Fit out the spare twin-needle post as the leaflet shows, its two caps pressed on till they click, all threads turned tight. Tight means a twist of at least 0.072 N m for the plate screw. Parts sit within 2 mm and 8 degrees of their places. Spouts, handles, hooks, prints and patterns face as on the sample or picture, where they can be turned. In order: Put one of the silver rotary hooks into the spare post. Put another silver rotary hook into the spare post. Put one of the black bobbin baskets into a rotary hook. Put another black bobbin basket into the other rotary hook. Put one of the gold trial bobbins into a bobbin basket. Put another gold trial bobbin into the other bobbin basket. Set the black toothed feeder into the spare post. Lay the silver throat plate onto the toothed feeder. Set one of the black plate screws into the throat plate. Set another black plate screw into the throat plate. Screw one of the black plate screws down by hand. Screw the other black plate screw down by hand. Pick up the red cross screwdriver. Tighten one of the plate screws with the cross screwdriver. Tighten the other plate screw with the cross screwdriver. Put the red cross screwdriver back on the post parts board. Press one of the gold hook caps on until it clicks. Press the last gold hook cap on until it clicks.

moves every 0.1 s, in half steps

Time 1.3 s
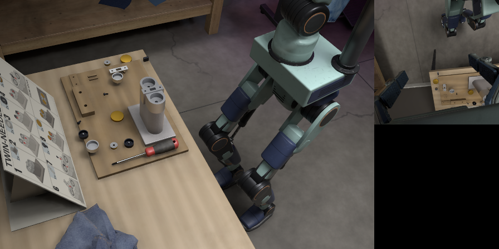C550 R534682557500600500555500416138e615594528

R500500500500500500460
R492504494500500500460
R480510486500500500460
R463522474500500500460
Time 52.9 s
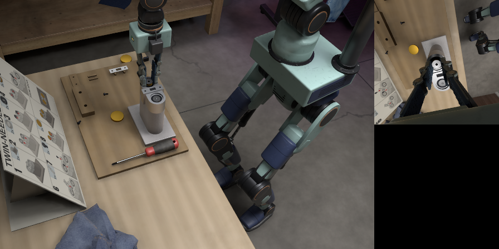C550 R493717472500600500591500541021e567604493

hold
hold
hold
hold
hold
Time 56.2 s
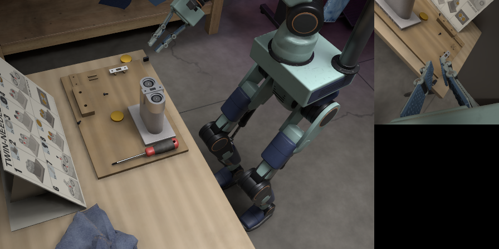C550 R496736531438560449425436517020e547615530

R503534538441548494500
R503536536439544494500
R503540536436540497500
R504542534434538498500
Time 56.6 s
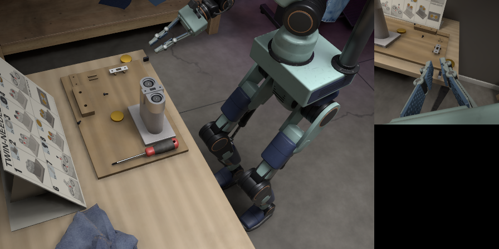C550 R497744539423539450436460566020e537633550

R504546532434532500500
R502548526439526502500
R502542516453518503500
R502532508469510501500
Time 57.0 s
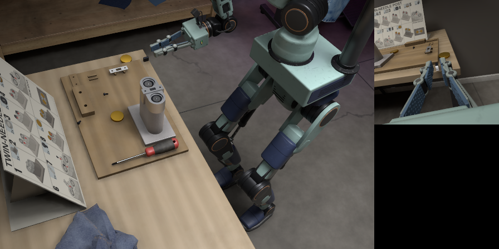C550 R498755545413515453452497588020e535658569

R500518502485504499500e508532523
Re507508511
hold
hold
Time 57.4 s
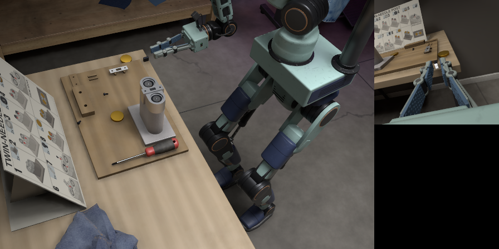C550 R497756545412514454453500588020e537662573

R499510494
R495516489
R491514488
R486506491
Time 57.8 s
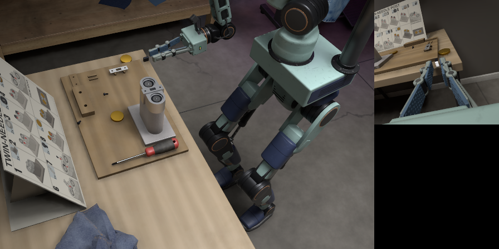C550 R496758544412514454453500588020e536664572

R486502491
R488500493
R491500496500502500500
R493500498
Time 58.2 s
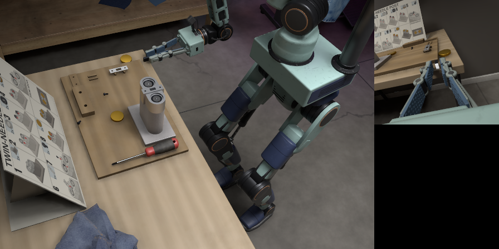C550 R494759542412514454454500589020e535664571

hold
hold
R500500500500500500487
hold
hold
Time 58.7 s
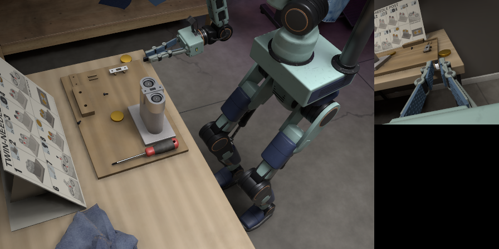C550 R493759542412514454454500589012e535664571

hold
hold
hold
R500500500500500500497
hold
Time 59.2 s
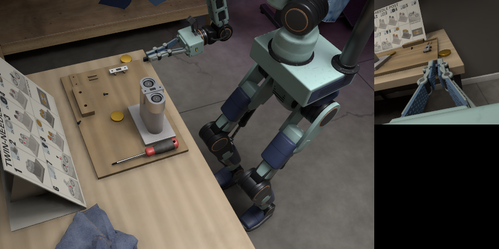C550 R493759542412514454454500589007e535664571

hold
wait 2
R500484498504498499500
R500468492510494498500
R502452473528486495500
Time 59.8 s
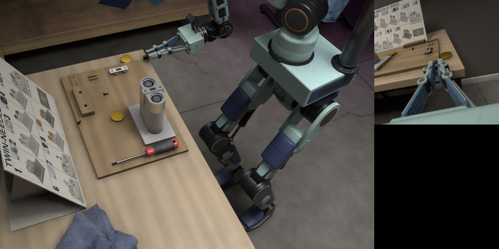C550 R493755541413516453452497588007e535659569

R503446454544476494500
R503442444554468495500
R502444442559462496500
R502448442557458498500
